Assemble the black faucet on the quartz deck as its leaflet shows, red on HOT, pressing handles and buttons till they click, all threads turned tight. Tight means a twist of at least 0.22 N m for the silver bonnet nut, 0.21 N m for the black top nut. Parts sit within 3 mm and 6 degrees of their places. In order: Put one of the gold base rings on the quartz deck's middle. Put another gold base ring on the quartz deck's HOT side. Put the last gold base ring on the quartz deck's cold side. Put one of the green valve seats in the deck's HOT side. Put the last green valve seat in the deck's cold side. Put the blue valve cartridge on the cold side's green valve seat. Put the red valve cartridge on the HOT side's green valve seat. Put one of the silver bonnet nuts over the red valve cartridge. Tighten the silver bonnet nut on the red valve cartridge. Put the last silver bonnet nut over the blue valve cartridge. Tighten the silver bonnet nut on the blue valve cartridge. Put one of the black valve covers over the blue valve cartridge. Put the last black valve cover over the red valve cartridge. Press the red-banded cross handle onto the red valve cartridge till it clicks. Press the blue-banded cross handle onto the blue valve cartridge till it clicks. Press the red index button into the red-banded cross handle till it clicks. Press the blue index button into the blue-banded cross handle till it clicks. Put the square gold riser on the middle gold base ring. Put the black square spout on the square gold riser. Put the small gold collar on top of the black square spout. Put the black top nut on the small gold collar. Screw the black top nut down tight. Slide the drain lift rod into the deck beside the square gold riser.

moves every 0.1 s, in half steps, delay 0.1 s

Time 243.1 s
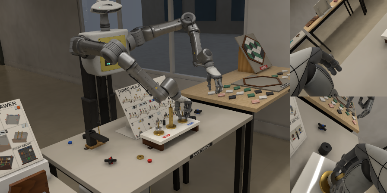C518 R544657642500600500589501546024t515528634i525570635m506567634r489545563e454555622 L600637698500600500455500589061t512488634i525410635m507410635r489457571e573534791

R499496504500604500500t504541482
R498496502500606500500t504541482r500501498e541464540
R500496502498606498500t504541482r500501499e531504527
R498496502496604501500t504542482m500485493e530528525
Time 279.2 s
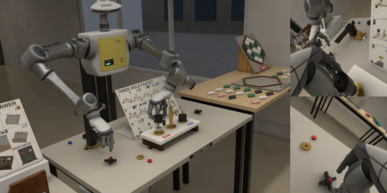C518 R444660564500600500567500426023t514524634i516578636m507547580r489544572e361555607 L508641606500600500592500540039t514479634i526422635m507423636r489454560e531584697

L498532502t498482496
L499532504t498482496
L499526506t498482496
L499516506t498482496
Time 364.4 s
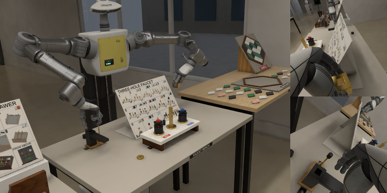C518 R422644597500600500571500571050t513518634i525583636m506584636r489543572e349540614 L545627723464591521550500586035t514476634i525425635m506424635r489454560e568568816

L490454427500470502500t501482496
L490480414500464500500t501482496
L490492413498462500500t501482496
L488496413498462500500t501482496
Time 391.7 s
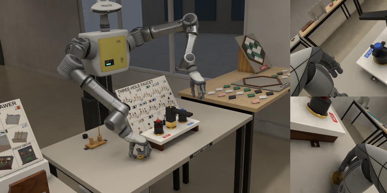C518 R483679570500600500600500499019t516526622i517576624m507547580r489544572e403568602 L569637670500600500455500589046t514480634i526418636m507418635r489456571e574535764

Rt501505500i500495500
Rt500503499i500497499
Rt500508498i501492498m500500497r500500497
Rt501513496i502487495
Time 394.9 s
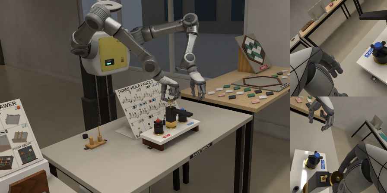C518 R526625619500600501598500520015t516529623i518572623m507548568r489546560e439513623 L569637670500600500455500589046t514480634i526418636m507418635r489456571e574535764

R496518503t501515495
R496506501t501515495
Rt501515494
Rt501515494
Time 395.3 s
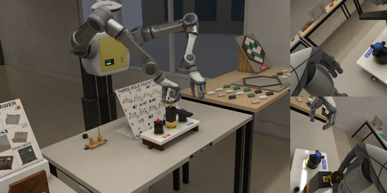C518 R526628620500600500598500520014t516529623i518572623m507548568r489546560e441515624 L569637670500600500455500589046t514480634i526418636m507418635r489456571e574535764

Rt501515494
R498498500500500502500t501515495
R498500500501500506500t501515495
R498500500501500508500t501515495
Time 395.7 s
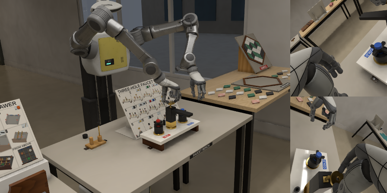C518 R527628620498600501598501520014t516530622i518572623m507548568r489546560e441515624 L569637670500600500455500589046t514480634i526418636m507418635r489456571e574535764

R498500500502500510500t501515495
R498498502502500510500t501515495
R500498500499500508500t501515495
R498500500499500508500t501515495
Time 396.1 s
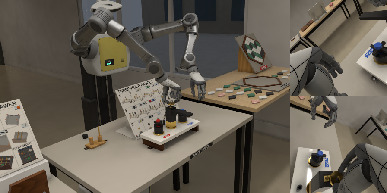C518 R526628620491600502598508520014t516530622i518572623m507548568r489546560e442517623 L569637670500600500455500589046t514480634i526418636m507418635r489456571e574535764

R498498502501500508500t501515495
R498498500501500506500t501515495
Rt501515495
R496498501t500515495
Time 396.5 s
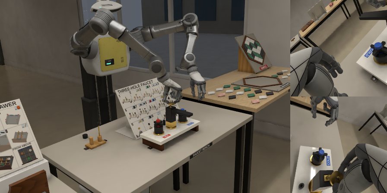C518 R527628620486599502597513521014t516530622i518572623m507548568r489546560e443518623 L569637670500600500455500589046t514480634i526418636m507418635r489456571e574535764

Rt500515495
Rt500515495
R497498507t500515494
R494500515502500498500t500515494
R493500519t500515495
R493500519502500498500t500515495
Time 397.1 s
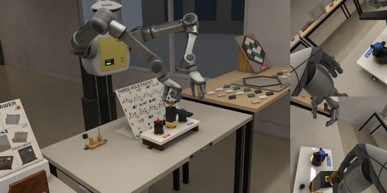C518 R526629621487599502597513520014t516530622i518572623m507548568r489546560e444517624 L569637670499600500455500589046t514480634i526418636m507418635r489456571e574535764

R494500515t500515495
R495500509t500515495
R496502503t500515495
R496504501t500515495
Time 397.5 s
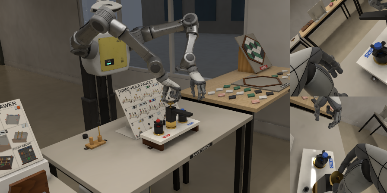C518 R526629624487599503597512521014t516530622i518572623m507548568r489546560e444516625 L569637670500600500455500589046t514480634i526418636m507418635r489456571e574535764

R496506501t500515495
R496506501t500515495
Rt500515495
R498500502t500515495
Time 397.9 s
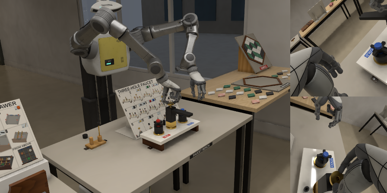C518 R526631624487599503597512521014t516530622i518572623m507548568r489546560e445517625 L569637670499600500455500589046t514480634i526418636m507418635r489456571e574535764

Rt500515495
R496498501t500515495
Rt500515494
R496504501t500515494
R496514503t500515495
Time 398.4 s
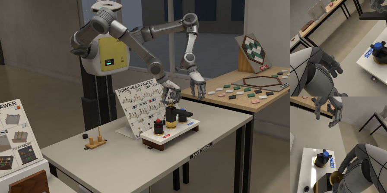C518 R526631624487599503597512521014t516530622i518572623m507548568r489546560e445517625 L569637670500600500455500589046t514480634i526418636m507418635r489456571e574535764

R498516502t500515495
R498512500t500515495
R496506501t500515495
Rt500515495
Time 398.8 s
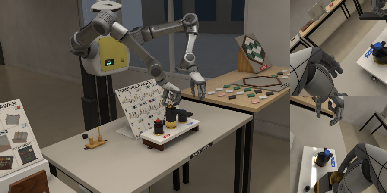C518 R526634624487599503597512521014t516529622i518572623m507548568r489546560e446519625 L569637670500600500455500589046t514480634i526418636m507418635r489456571e574535764

Rt500515495
Rt500515495
Rt500515495i502488496
Rt500507498i501494498
Rt500499500i500499500
Ri500501500
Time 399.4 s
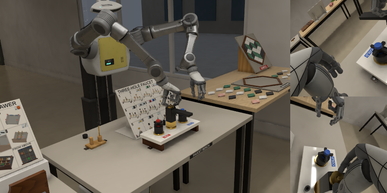C518 R526634624487599503597512520014t516529622i518572623m507548568r489546560e446519625 L569637670500600500455500589046t514480634i526418636m507418635r489456571e574535764

Rt500499500
Rt500499500i500502500
Rt500498500
Rt499494500i499506500m500500501r500499501
Ri498507500m500499506r500498505
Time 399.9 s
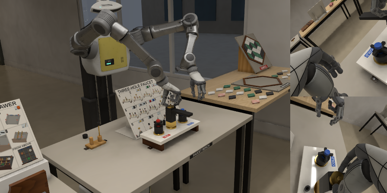C518 R526634624487599503597512521017t516527622i518574623m507548568r489546560e446519625 L569637670499600500455500589046t514480634i526418636m507418635r489456571e574535764

Ri498507500m500498508r500497507
Rt500499500i499505500m500498508r500498508
R498486500m500500506r500499506
R498468500m500501504r500500504
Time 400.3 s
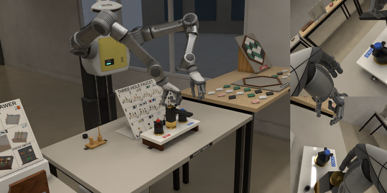C518 R526634624487599503597512521025t515522622i517581623m507546575r489543567e446519625 L569637670500600500455500589046t514480634i526418636m507418635r489456571e574535764

R486458490i500498501m500501503
R468462475500498498500i500497501
R448470454500496498500i500497500
R433476436500494498500e416520447
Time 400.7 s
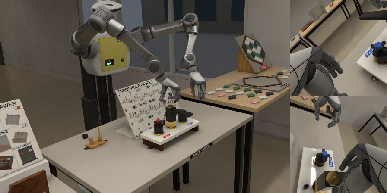C518 R523627621488599503597511521025t515523622i516581624m507547580r489543571e440515623 L569637670499600500455500589046t514480634i526418636m507418635r489456571e574535764

R420478432500492498500e406522448
R409480442502492498500e402518455
R400484460502492498500
R395488477500490498500
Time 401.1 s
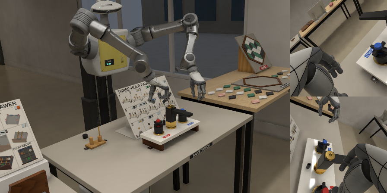C518 R507623608490599502596509526024t515523622i517579623m507547580r489543571e420517613 L569637670499600500455500589046t514480634i526418636m507418635r489456571e574535764

R392494493500490500500
R391496504500490500500e405502491
R392498508500490498500e404502497
R390498510502490498500e401506502
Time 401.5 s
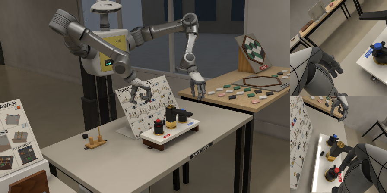C518 R484621605492600501594508533024t515523622i517579623m507547580r489543571e396516610 L569637670500600500455500589046t514480634i526418636m507418635r489456571e574535764

R390498512502490498500
R390500512502490500500
R390500510500490500500
R390498512502490498500
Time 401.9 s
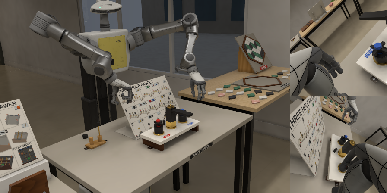C518 R460621607494600500592505540024t515523622i517579623m507547580r489543571e372518612 L569637670499600500455500589046t514480634i526418636m507418635r489456571e574535764

R390498512502488498500
R390500512502488500500
R391506514502490500500
R394514519502490500500
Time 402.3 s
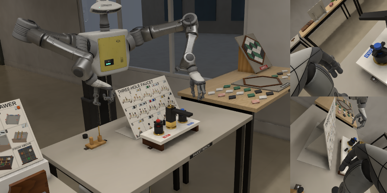C518 R436621609497600500588503547024t515523622i517579623m507547580r489543571e347524620 L569637670500600500455500589046t514480634i526418636m507418635r489456571e574535764

R403530528500490500500
R417548538500492500500
R432566545502494500500
R447578549502494500500
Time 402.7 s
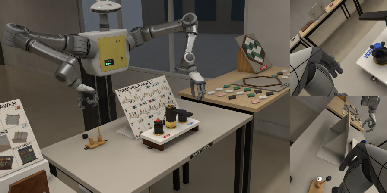C518 R415628614499600499585501553024t515523622i517579623m507547580r489543571e331530630 L569637670500600500455500589046t514480634i526418636m507418635r489456571e574535764

R458582551
R462582553500496500500
R464580552
R464578551500496500500e516526475
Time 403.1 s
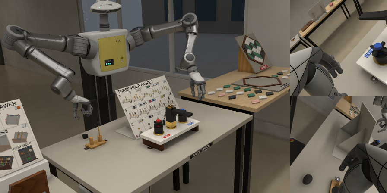C518 R405646625499600501583500556024t515523622i517579623m507547580r489543571e330532630 L569637670500600500455500589046t514480634i526418636m507418635r489456571e574535763

R471564543
R479546534500498498500
R487524520
R495508509
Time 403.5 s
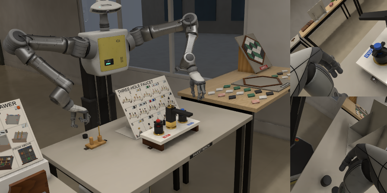C518 R399661634500600501581500558024t515523622i517579623m507547580r489543571e333537625 L569637670500600500455500589046t514480634i526418636m507418635r489456571e574535763

hold
R500498502
hold
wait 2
R503498504
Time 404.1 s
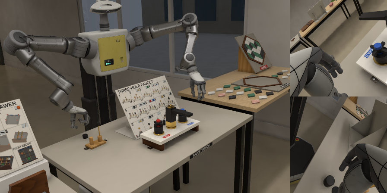C518 R399662635500600501581500558024t515523622i517579623m507547580r489543571e333538625 L569637670500600500455500589046t514480634i526418636m507418635r489456571e574535763

hold
R502498502
hold
hold
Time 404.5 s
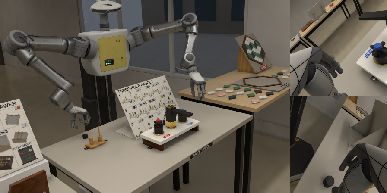C518 R399662635500600501581500558024t515523622i517579623m507547580r489543571e334538625 L569637670500600500455500589046t514480634i526418636m507418635r489456571e574535763

hold
Rt499498503i500504505m500500505
Rt497489509i502515511m499503523
Rt495477511i504525511m498526545
Rt495473508i505526506m500551547
Rt496479502i506514502m501560530
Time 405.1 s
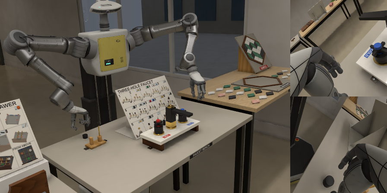C518 R399662635500600501581500558045t512512631i518595634m506551605r489543571e334538624 L569637670500600500455500589046t514480634i526418636m507418635r489456571e574535763

Ri506507499m502538509
Rt499496499m501520501
hold
Rt500501500i500498500m500496500
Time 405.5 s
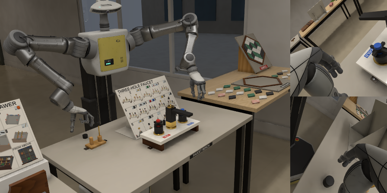C518 R399662635500600501581500558103t509491633i525611635m507609635r489543571e334538624 L569637670500600500455500589046t514480634i526418636m507418635r489456571e574535763

R501502504t501505501i500493501m500490500
R503504506t501508501i500490501m500488500
R503506504t502510500i500490500m500490500
R503506504t502510500i500490500m500490500
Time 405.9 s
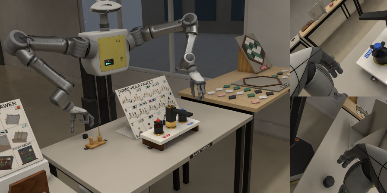C518 R399662635500600501581500558092t510495634i526605636m507602635r489543571e334538624 L569637670500600500455500589046t514480634i526418636m507418635r489456571e574535763

R503506506t501509500i500490500m500490500
R503506506t501509500i500490500m500489500
R503506504t502510500i500490500m500489500
R503504504t502509500i500490500m500495500
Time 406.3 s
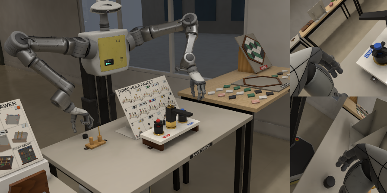C518 R400664635500600501581500558067t511507634i526592636m507589635r489543571e336540622 L569637670500600500455500589046t514480634i526418636m507418635r489456571e574535763

R503504504t502509500i500495500m500495500
R503506506t500503500i500495500
R503506506t501503500
R503506504t500500499i500498500
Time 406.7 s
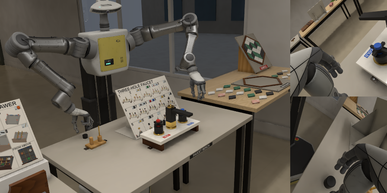C518 R401666636500600501581499558048t513518634i526583636m507582635r489543571e337541621 L569637670500600500455500589046t514480634i526418636m507418635r489456571e574535763

R503506504t501509499i500495499m500495499r500500499
R503504504t500501500i500499500m501500500r500500501
R503504506t500502500i500499500m500499500r500500501
R503506506i500502500m500502500r500500501
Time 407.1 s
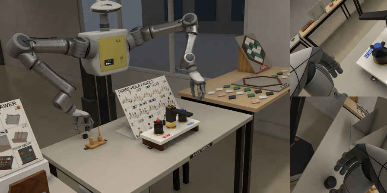C518 R401667636500600501581500558040t514523634i526578635m507578635r489543571e339542620 L569637670500600500455500589046t514480634i526418636m507418635r489456571e574535763

R503506504m500501500
R503506504t500499500
R503506504
R501506504
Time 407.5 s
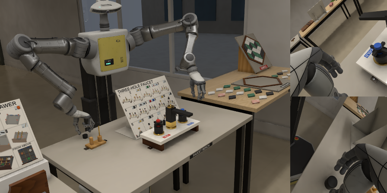C518 R402669637500600501581500558043t514521634i526580635m507580635r489543572e340543619 L569637670500600500455500589046t514480634i526418636m507418635r489456571e574535763

R501512504
R503520504
R503524504
R501524504
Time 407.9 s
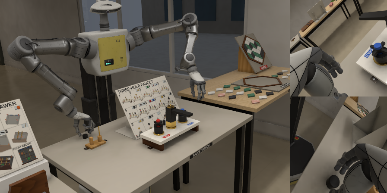C518 R402672637500600501581499558043t514521634i526580635m507580635r489543572e342545617 L569637670500600500455500589046t514480634i526418636m507418635r489456571e574535763

R500514502
hold
hold
hold
Rt500503500i500497500m500497500
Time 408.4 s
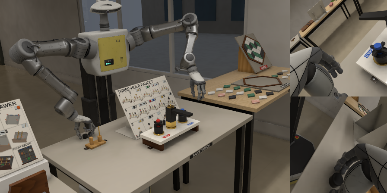C518 R403676637500600501581500558043t514521634i526580635m507580635r489543572e344548615 L569637670500600500455500589046t514480634i526418636m507418635r489456571e574535763

Rt501504500i500495500m500495500
hold
Rt500503500i500495500m500495500
Rt500503500i500496500m500495500
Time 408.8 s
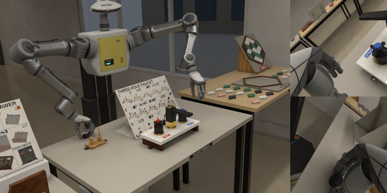C518 R403676637500600501581500558035t514524634i526576635m507576635r489543572e344548615 L569637670500600500455500589046t514480634i526418636m507418635r489456571e574535763

Ri500495500m500495500
Rt500503500i500495500m500495500
Rt500503500i500495500m500495500
Rt500503500i500495500m500495500
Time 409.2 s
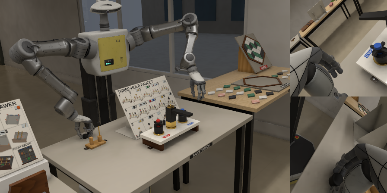C518 R403676637500600501581500558026t515527634i526570635m507570635r489543572e344548615 L569637670500600500455500589046t514480634i526418636m507418635r489456571e574535763

Rt500499500i500499500m499500500
Rt501510498i499496499m500496498r500500498
Rt502521494i498491497m499492496r500500497
Rt503529490i498487495m500487494r500500497
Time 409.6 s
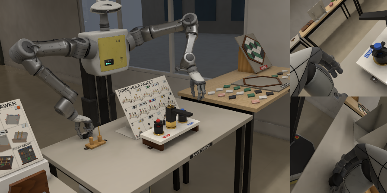C518 R403676637500600501581500558023t515528634i526568636m507568635r489543571e344548615 L569637670500600500455500589046t514480634i526418636m507418635r489456571e574535763

Rt502526491r500500497
R499488504t502525492i498485495m500487495r500500497
R499474504t502524492m499487495r500500497
R504460499t502525492r500500497
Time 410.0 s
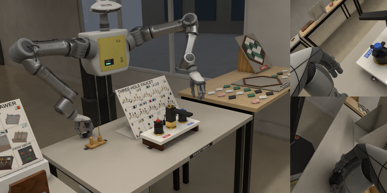C518 R402674637500600501581500558020t515531633i526568635m507566635r489543567e343547616 L569637669500600500455500589046t514480634i526418636m507418635r489456571e574535763

R507452493500498500500t502526491r500501497e492468511
R513438482500496500500t502526492r500501497e483464519
R522422472500496502500t502526492r500501497
R527410465500494502500t502525492
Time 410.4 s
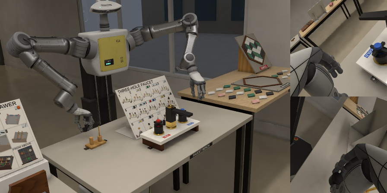C518 R405663634500600500580500560020t515531633i526568635m507566635r489544563e339540620 L569637670500600500455500589046t514480634i526418636m507418635r489456571e574535763

R528404461500494500500t502525491r500501498
R530402461500494500500t502525491
R530404461500494500500t502525491r500502499
R532404458500492500500t502525492
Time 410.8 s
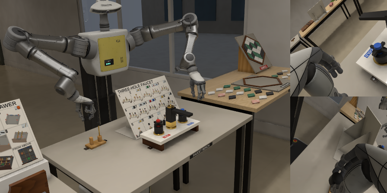C518 R411642625500600500578500563020t515531633i526568635m507566635r489545561e333533627 L569637670500600500455500589046t514480634i526418636m507418635r489456571e574535763

R534404458502492500500t502525492
R545410462502492500500t502525492
R559418464500488502500t502525491
R576436469500484502500t502525491e571482452
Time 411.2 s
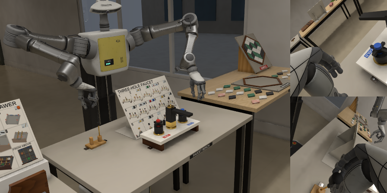C518 R419623616500600500573500568020t515531634i526568635m507566635r489547560e333530628 L569637670500600500455500589046t514480634i526418636m507418635r489456571e574535763

R593458477500482500500t502525491e596484440
R605476485500480500500t502525492e607488438
R606492491500480500500t502525492i497485495e616496441
R606496493500480498500t502525492e619502448
